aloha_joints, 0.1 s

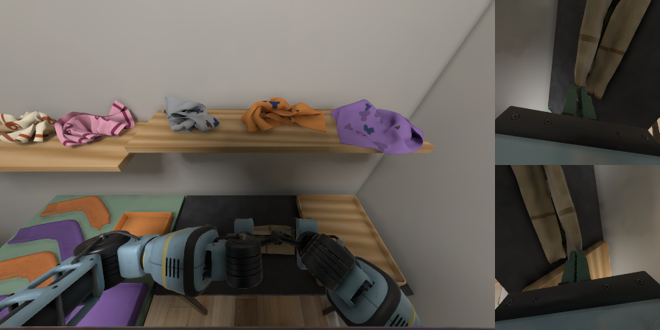R joints 31 25 -42 136 -3 -99 -42, 408 -148 121, 63 0 -77, 77 -2 63, 1. L joints 70 15 -84 120 12 -106 -3, 410 12 115, 63 2 -78, -78 0 -63, 6. Torso joints 458. Base. Head 0 42. Camera 166 0 621, 74 0 -67, 0 -100 0
[1.213, 0.267, -1.470, 2.091, 0.209, -1.856, -0.046, 0.05, 0.538, 0.431, -0.725, 2.377, -0.045, -1.729, -0.736, 0.01, 0.458, 0.000, 0.000, 0.000, 0.001, 0.733]

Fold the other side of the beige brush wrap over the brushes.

[1.206, 0.266, -1.490, 2.111, 0.179, -1.873, -0.032, 0.05, 0.518, 0.441, -0.748, 2.400, -0.086, -1.727, -0.726, 0.03, 0.458, 0.000, 0.000, 0.000, 0.001, 0.733]
